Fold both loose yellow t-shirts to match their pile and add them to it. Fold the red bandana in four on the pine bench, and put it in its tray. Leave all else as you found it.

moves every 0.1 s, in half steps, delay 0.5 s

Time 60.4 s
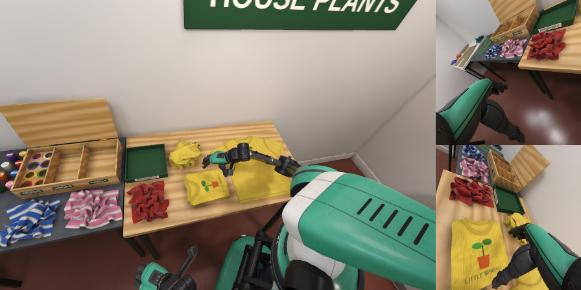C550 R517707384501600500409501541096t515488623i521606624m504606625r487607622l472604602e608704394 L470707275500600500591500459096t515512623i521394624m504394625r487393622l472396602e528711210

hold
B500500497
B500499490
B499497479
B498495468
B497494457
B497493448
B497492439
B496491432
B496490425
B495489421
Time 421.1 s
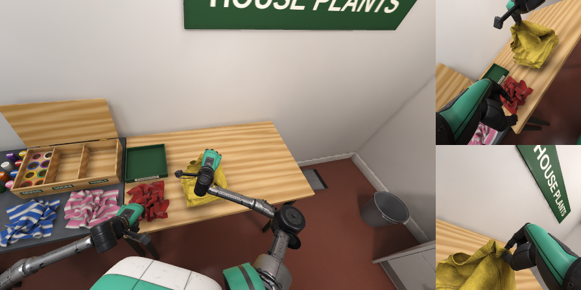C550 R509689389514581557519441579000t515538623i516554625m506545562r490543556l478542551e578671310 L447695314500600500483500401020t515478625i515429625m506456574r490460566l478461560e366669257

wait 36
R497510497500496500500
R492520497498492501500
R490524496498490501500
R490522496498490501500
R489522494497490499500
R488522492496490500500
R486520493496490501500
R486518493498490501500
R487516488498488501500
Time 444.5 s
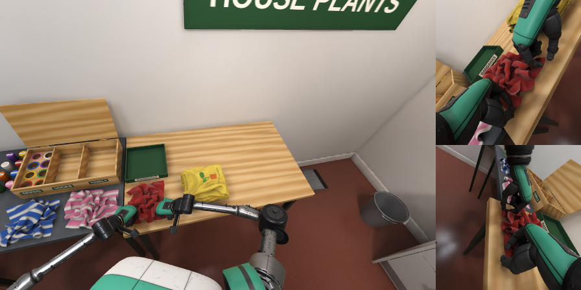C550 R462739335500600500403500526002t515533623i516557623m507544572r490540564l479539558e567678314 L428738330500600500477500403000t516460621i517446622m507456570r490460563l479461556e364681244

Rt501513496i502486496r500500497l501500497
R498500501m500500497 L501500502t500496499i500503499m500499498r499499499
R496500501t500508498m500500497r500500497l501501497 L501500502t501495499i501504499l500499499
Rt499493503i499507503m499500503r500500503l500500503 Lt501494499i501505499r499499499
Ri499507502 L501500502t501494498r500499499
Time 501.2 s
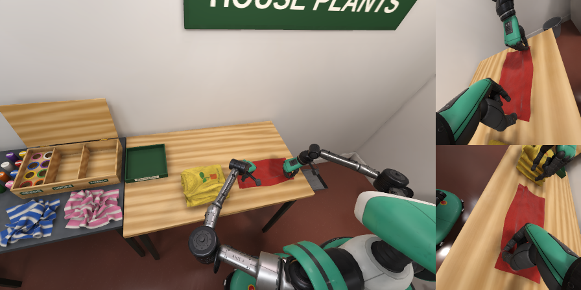C550 R625733396532595499405532500000t515539623i517553625m507545563r490542556l478542551e705672358 L560720383500600500429500429016t515475624i515431626m507456574r490460566l479461559e506673291

R500498500
hold
hold
hold
R505504496499502498500
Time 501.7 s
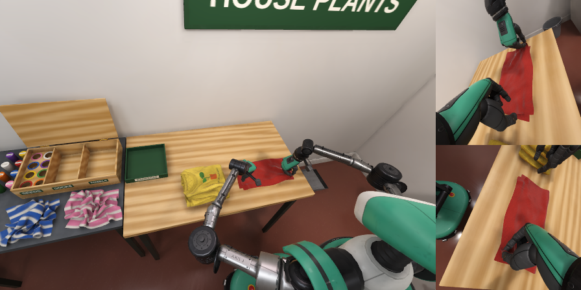C550 R625727397550587497413550504000t515539623i517553625m507545563r490543556l478542551e696668362 L560720383500600500429500429016t515475624i515431626m507456574r490460566l479461559e506673291

R512508493500506494500
R514510492499506492500
R510508494499506492500
R507508497499506492500
R504508499501506491500
R502508499500504496500
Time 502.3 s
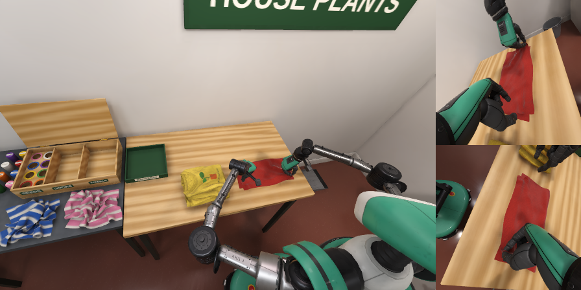C550 R626727396551586497414551505000t515539623i517553625m507545563r490543556l478542551e696668362 L560720383500600500429500429016t515475624i515431626m507456574r490460566l479461559e506673291

R499506498
R498508501
R494506502501500502500
R492508501
R490506502501500502500
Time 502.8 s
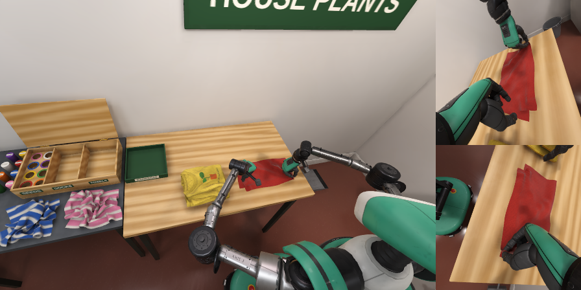C550 R628729395557582493418557510000t515539623i517553625m507545563r490543556l478542551e696668362 L560720383500600500429500429016t515475624i515431626m507456574r490460566l479461559e506673291

R488508503501500502500
R487508505
R483508507501500502500e484498504
R481508507
R478506509501500502500
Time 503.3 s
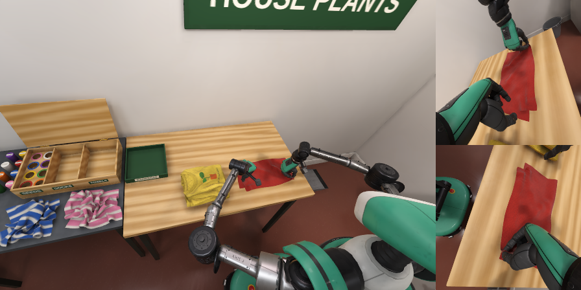C550 R627731395556583493418556510000t515539623i517553625m507545563r490543556l478542551e695669362 L560720383500600500429500429016t515475624i515431626m507456574r490460566l479461559e506673291

R477506507
R485504506499500503500
hold
R500498500
hold
